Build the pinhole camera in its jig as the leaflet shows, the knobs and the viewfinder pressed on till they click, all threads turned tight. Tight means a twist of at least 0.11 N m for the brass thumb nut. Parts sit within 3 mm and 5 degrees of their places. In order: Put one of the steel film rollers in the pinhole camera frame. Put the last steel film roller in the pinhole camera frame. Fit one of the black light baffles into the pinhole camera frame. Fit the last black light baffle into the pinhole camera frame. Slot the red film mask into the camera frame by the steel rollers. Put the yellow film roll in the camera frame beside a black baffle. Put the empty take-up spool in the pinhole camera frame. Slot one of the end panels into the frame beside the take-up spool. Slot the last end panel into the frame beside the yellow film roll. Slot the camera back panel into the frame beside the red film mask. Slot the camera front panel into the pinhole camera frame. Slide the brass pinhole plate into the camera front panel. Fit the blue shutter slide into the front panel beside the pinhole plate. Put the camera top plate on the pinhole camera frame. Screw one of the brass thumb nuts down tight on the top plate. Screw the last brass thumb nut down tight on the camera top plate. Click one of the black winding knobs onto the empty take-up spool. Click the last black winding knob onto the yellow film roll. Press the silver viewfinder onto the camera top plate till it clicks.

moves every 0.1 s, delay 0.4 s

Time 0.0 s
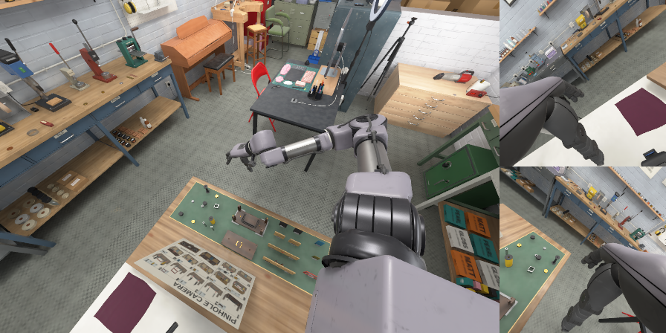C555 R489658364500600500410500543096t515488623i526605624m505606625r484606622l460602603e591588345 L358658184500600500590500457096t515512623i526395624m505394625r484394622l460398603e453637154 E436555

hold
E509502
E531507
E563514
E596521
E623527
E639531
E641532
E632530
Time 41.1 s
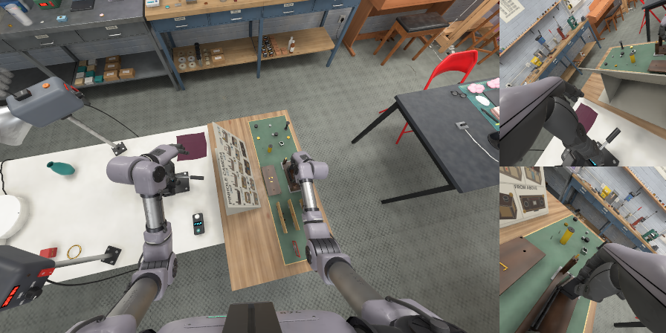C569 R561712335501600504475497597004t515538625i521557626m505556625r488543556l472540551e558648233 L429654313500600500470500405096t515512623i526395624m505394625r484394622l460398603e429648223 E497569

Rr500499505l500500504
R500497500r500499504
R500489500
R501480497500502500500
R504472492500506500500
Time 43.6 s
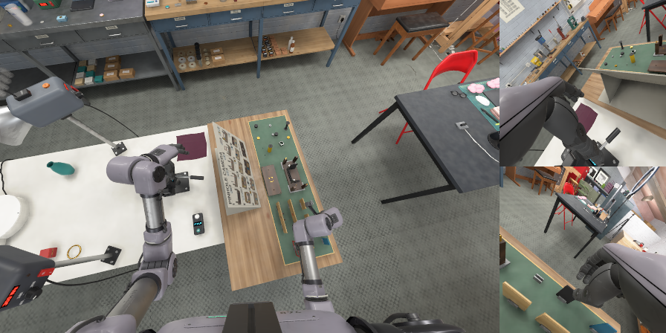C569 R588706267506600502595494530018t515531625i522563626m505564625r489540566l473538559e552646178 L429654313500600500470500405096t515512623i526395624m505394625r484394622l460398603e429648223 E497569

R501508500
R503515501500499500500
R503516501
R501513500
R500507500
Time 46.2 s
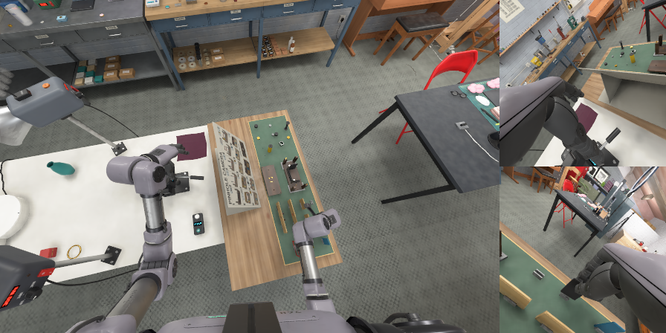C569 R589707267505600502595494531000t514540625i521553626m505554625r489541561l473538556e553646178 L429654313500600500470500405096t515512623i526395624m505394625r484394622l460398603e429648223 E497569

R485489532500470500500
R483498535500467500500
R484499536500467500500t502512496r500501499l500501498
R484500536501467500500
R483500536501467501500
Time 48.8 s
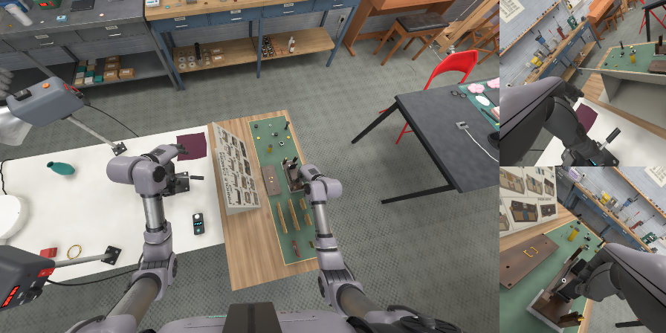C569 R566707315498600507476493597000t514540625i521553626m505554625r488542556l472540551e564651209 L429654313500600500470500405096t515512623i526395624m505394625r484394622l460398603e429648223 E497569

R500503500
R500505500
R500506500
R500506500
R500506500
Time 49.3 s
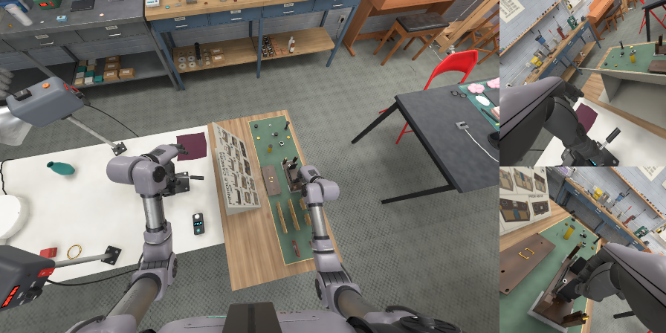C569 R566708315498600507481492598000t515540625i521553626m505554625r488543556l472540551e563651209 L429654313500600500470500405096t515512623i526395624m505394625r484394622l460398603e429648223 E497569

R500505500
R500505500
R500505500
hold
R500500500
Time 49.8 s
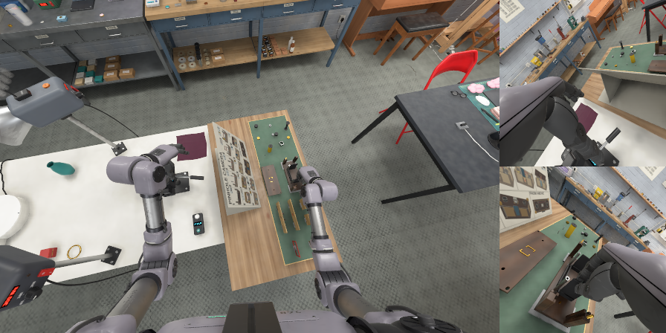C569 R566711315497600507481492598000t515540625i521553626m505554625r488543555l472540551e563652209 L429654313500600500470500405096t515512623i526395624m505394625r484394622l460398603e429648223 E497569

hold
hold
hold
hold
hold
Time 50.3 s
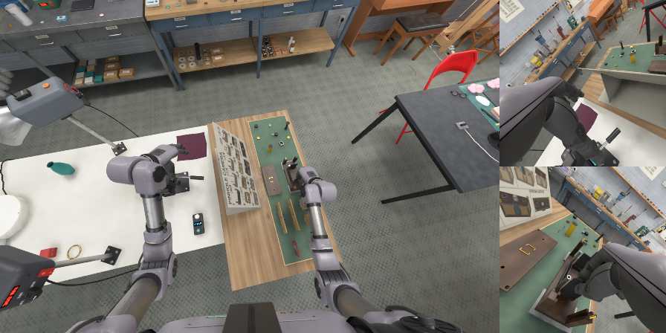C569 R566712315497600507481492598000t515540625i521553626m505554625r488543555l472540551e563652210 L429654313500600500470500405096t515512623i526395624m505394625r484394622l460398603e429648223 E497569

Rt502510497i499493498m500497499
Rt501504499i500497499m500499499
Rt500499500i500501500m500501500
hold
Ri500505501m500501500
Rt500500499i500504500m500502500
Rt500499499i501505500m500503500
Rt501494499i501511500m500506500r500499502l500499502
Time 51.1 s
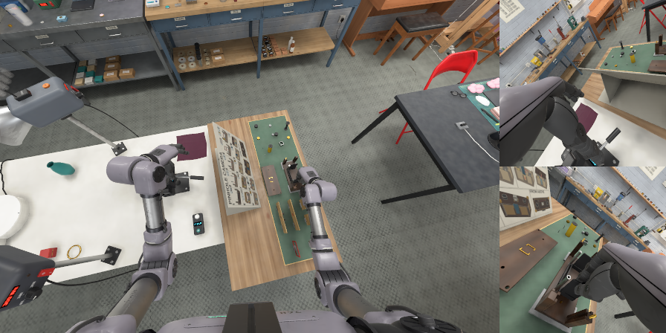C569 R566712315498600507481492598001t514537625i521552626m505554625r488543555l472540551e563652210 L429654313500600500470500405096t515512623i526395624m505394625r484394622l460398603e429648223 E497569

Rt501491499i502515498m500509500r500499505l500499504
Rt501493500i501510497m500507500r500499505l501498505
Rt500497501i500505499m500503501r500499505l500499505
Ri500500501r500499505l500499504
R500499500t500501500i500499501m500499500r500499504l500500503
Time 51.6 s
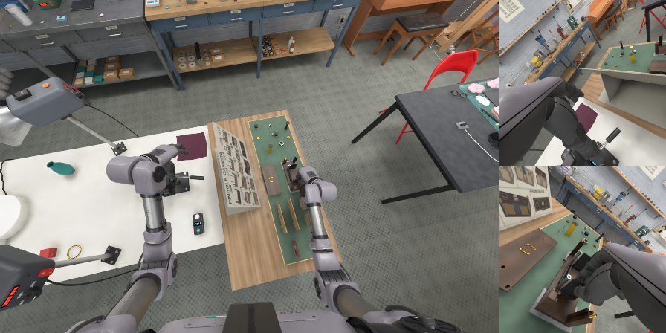C569 R566712315498600507481492598013t515533624i522560626m505560625r488542557l473539553e563652210 L429654313500600500470500405096t515512623i526395624m505394625r484394622l460398603e429648223 E497569

R500490499r500499504
R500480498499499500500i500499500l500500501
R500473490499494500500
R498471478500487500500
R496480461500479500500
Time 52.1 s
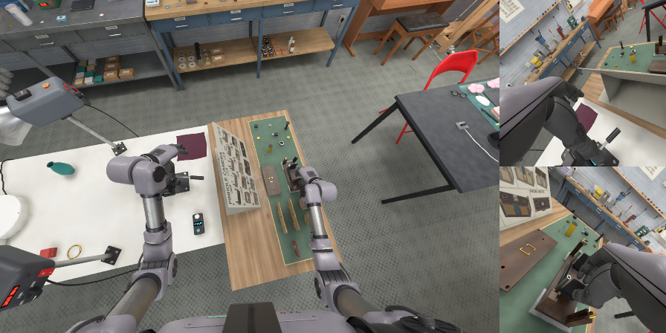C569 R566710315498600507481492598019t515530624i522564625m505563625r489541565l473538559e563652209 L429654313500600500470500405096t515512623i526395624m505394625r484394622l460398603e429648223 E497569

R494492449500472500500
R494499444499468500500
R494500444499467501500
R494500445499468501500
R494501444499468501500
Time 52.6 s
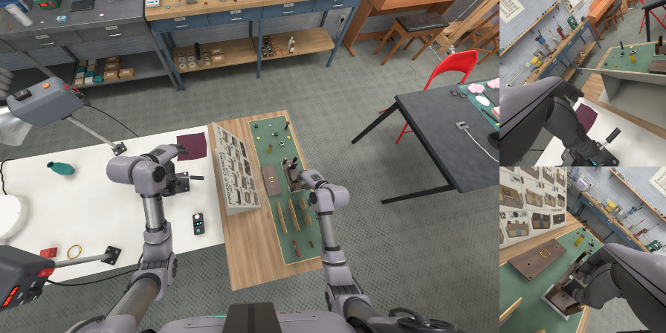C569 R564699300497600506454493588019t515530624i522564625m505563625r489540566l473538559e573649196 L429654313500600500470500405096t515512623i526395624m505394625r484394622l460398603e429648223 E497569

R493501442499467501500
R494500444499468501500
R494500443499468500500
R494501444499468500500
R493501443499467500500
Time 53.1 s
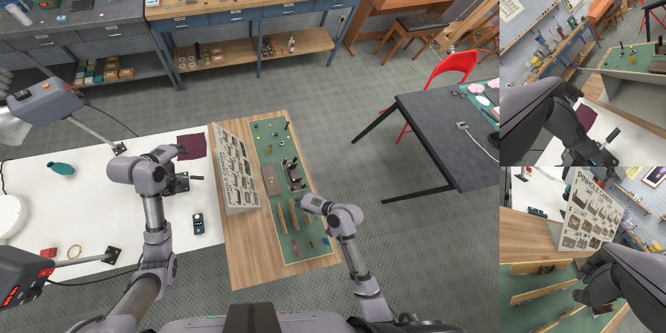C569 R560699270495600503412494547019t515530624i522564625m505563625r489540566l473538559e591639180 L429654313500600500470500405096t515512623i526395624m505394625r484394622l460398603e429648223 E497569

R493502444499468500500
R494508453499473501500
R496516464499479500500
R498519480499488500500
R498518491
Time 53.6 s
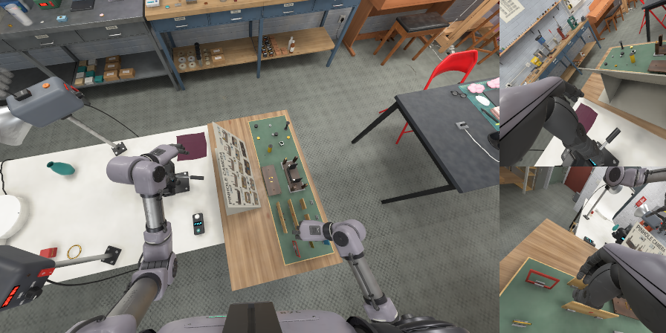C569 R557699240495600500401495491019t515530624i522564625m505563625r489540566l473538559e593633169 L429654313500600500470500405096t515512623i526395624m505394625r484394622l460398603e429648223 E497569

R500511498
R500504499
hold
hold
R500508500500499500500
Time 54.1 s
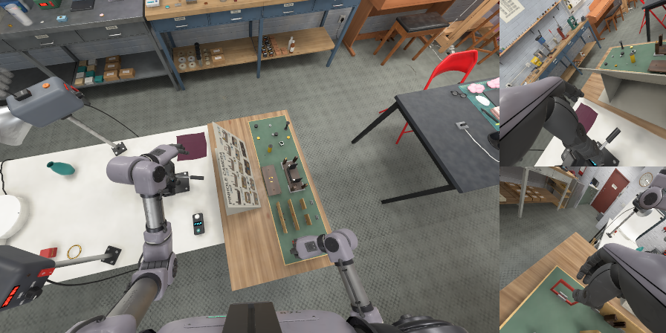C569 R555707230495600498404494471019t515530624i522564625m505563625r489540566l473538559e583635166 L429654313500600500470500405096t515512623i526395624m505394625r484394622l460398603e429648223 E497569

R499515500
R499516500
R500512500
R500507499
hold
R500500500
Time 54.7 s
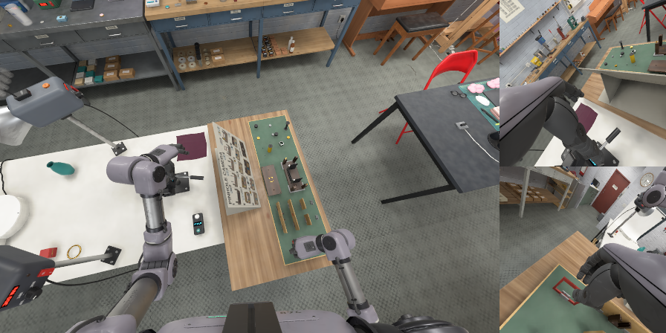C569 R555711230495600498405494470019t515530624i522564625m505563625r489540566l473538559e580637167 L429654313500600500470500405096t515512623i526395624m505394625r484394622l460398603e429648223 E497569

hold
hold
hold
Rt500503500i500496500m500497500
Rt500504500i499494500m500496500
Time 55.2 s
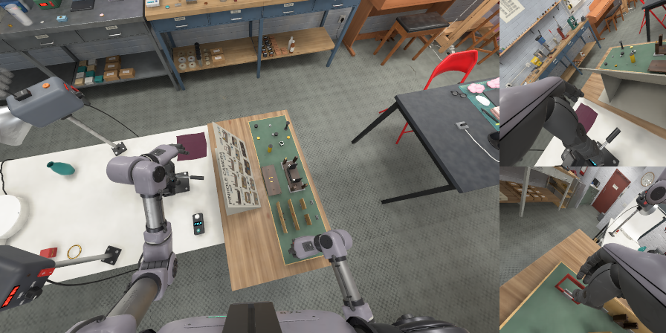C569 R555714230495600498405494470019t515530624i522564625m505563625r489540566l473538559e580638167 L429654313500600500470500405096t515512623i526395624m505394625r484394622l460398603e429648223 E497569

Rm500496500
Rt499504500i499494500m500495500
Rt499504500i499494500m500495500
Rt500504500i499494500m500495500
Rt500504500i500495499m500495500
Rt500504500m500495500
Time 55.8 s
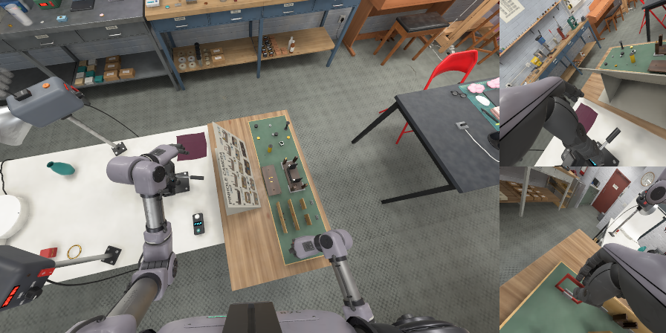C569 R555714230495600498405494470009t515534624i521558626m505559625r489540566l473538559e580638167 L429654313500600500470500405096t515512623i526395624m505394625r484394622l460398603e429648223 E497569

Rt500503499i500497499m500500499
Rt501507497i500495498m500499498r500500498l500500498
Rt502511495i499493497m500497497r500500497
Rt501510496l500500497
R500495500i499493498r500500497
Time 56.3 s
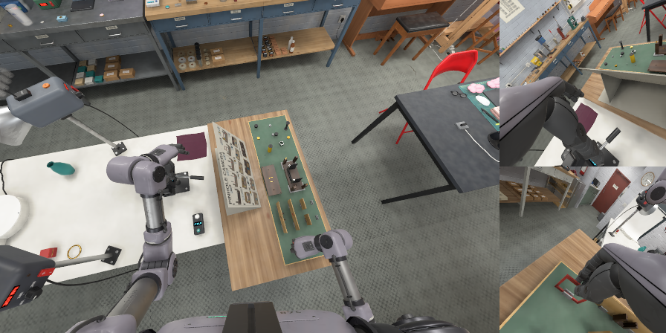C569 R555714230495600498405494470000t515537625i521553626m505552625r489540566l473538559e580638167 L429654313500600500470500405096t515512623i526395624m505394625r484394622l460398603e429648223 E497569

R500485500r500500497l500500498
R500473500l500500498
R500463500r500500497l500500498
R501458504
R501455511500500501500r500501497l500501498
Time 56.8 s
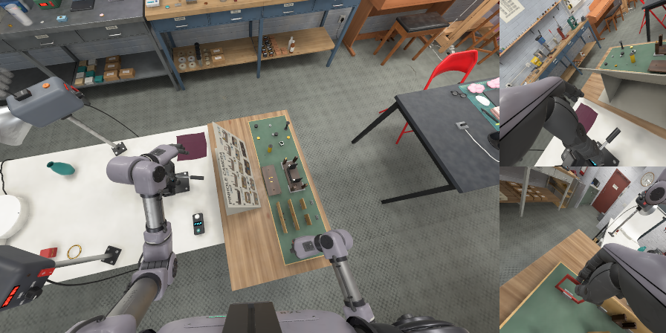C569 R555711230495600498405494470000t515539623i521552626m505552624r489540562l473538556e581637166 L429654313500600500470500405096t515512623i526395624m505394625r484394622l460398603e429648223 E497569

R500462525
R500479540
R500492552r500501498l500501498
R501498555
R501500554
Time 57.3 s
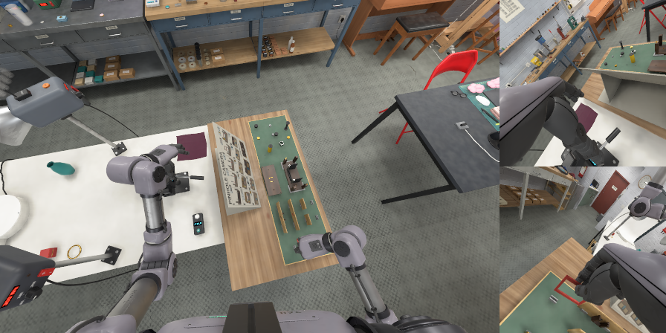C569 R556690234495600498405495470000t515538623i521552626m505552624r488541558l473538553e595631168 L429654313500600500470500405096t515512623i526395624m505394625r484394622l460398603e429648223 E497569

R500500553
R500500553
R501500554
R501500555
R500499554
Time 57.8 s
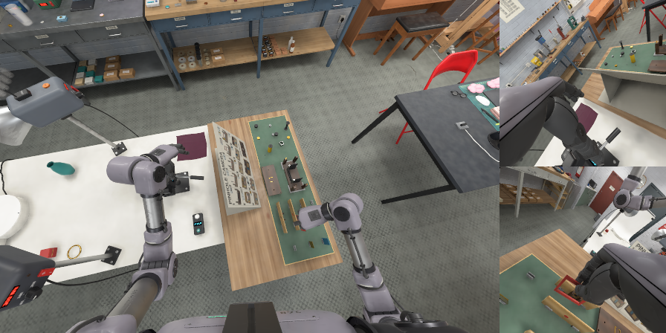C569 R556688263494600498405494470000t515538623i521552626m505552624r488542556l472539551e589644195 L429654313500600500470500405096t515512623i526395624m505394625r484394622l460398603e429648223 E497569

R500499553
R501500553
R501500554
R500499553
R501500548
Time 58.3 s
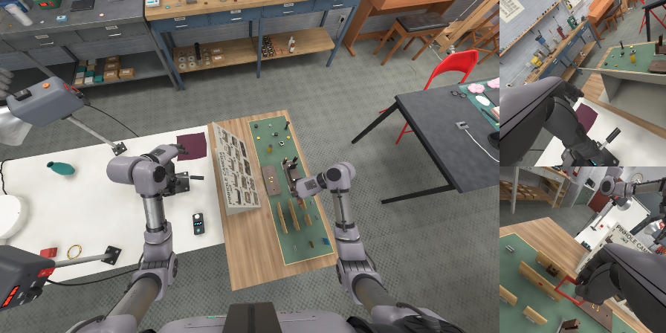C569 R557688292494600498405493470000t515538623i521552626m505552624r488542556l472539551e578647224 L429654313500600500470500405096t515512623i526395624m505394625r484394622l460398603e429648223 E497569

R501503542
R501507530
R500511517
R500510507
hold
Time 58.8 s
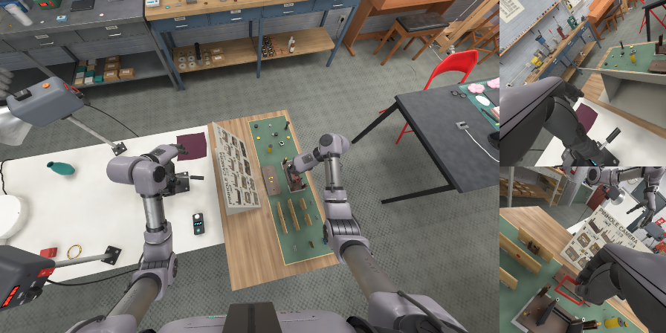C569 R557688319494600497405493470000t515538623i521552626m505552624r488542556l472539551e570639252 L429654314500600500470500405096t515512623i526395624m505394625r484394622l460398603e429648223 E497569

hold
hold
R500503500499502500500
R501507501498504501500
R501514501497505502500
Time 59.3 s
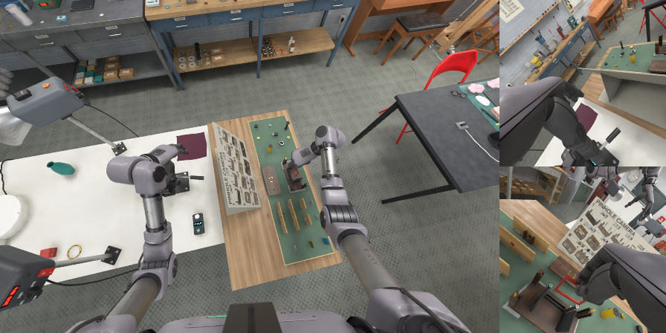C569 R557692323494600498405494470000t515538623i521552626m505552624r488542556l472539551e569635257 L429654313500600500470500405096t515512623i526395624m505394625r484394622l460398603e429648223 E497569

R501521500497505502500t502509498i499493497m500497499r500501500l500501500
R500524500498504502500
R500524500
R500517501
R500512500
